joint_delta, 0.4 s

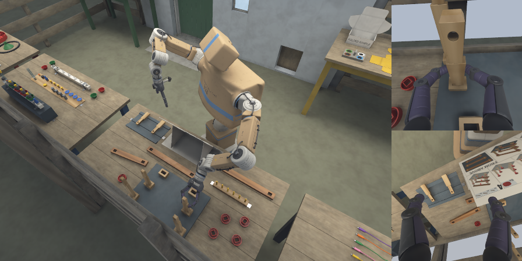R joints 127 24 -103 106 -84 32 80, 360 -194 1190, 0 0 -100, 0 100 0, 126, tips 0 -74 146, 0 74 147. L joints 88 50 -129 103 -23 -66 -123, 524 433 991, 77 39 -51, 45 -89 -1, 27, tips 0 21 145, 0 -22 146. Torso joints 617. Base. Camera 650 860 2200, -27 -55 -79, -87 49 -4

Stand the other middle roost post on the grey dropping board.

L488490486486535500486485t500468484i500547471 B500500500
